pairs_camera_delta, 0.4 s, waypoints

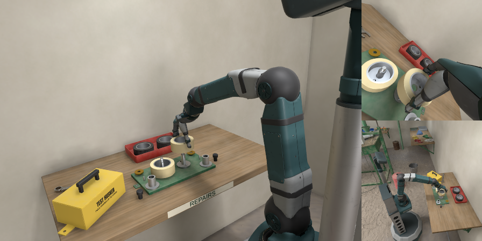R 6 84 1113, 7 94 34, -52 -25 82, 90, tips 15 -5 125, 21 101 126, 4 98 126. Base. Camera 1434, -7 -94 -34

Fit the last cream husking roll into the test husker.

position x=+0 y=+13 z=+3 rotation rx=-0.1 ry=-0.2 rz=+0.4 grip=-15 thumb thumb_x=+0 thumb_y=+24 thumb_z=+3 index index_x=-1 index_y=-14 index_z=+3 middle middle_x=+0 middle_y=-10 middle_z=+0
